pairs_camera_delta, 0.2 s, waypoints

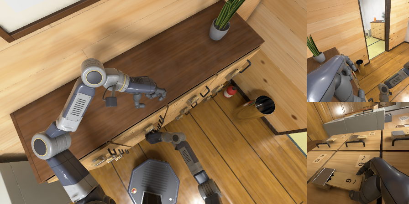R -23 210 1096, -37 -31 87, -84 52 -17, 26, tips 15 18 125, 15 72 125, 6 45 63, -10 43 56, -22 42 51. L -3 6 605, 29 59 76, -93 37 7, 34, tips 15 -13 109, 16 -80 110, 6 -44 74, -10 -40 66, -22 -39 59. Camera 2035, 1 -29 -96

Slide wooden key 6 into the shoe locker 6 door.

R: position x=-1 y=+1 z=+3 grip=-15 thumb thumb_x=+1 thumb_y=+15 thumb_z=-3 index index_x=+2 index_y=-15 index_z=-3 middle middle_x=+0 middle_y=+0 middle_z=+0 ring ring_x=+0 ring_y=+0 ring_z=+0 little little_x=+0 little_y=+0 little_z=+0 | L: position x=+0 y=+0 z=+0 rotation rx=+0.0 ry=-0.1 rz=+0.0 thumb thumb_x=+0 thumb_y=+0 thumb_z=+0 index index_x=+0 index_y=+1 index_z=+0 middle middle_x=+0 middle_y=+0 middle_z=-1 ring ring_x=+0 ring_y=+0 ring_z=-1 little little_x=+0 little_y=+0 little_z=+0
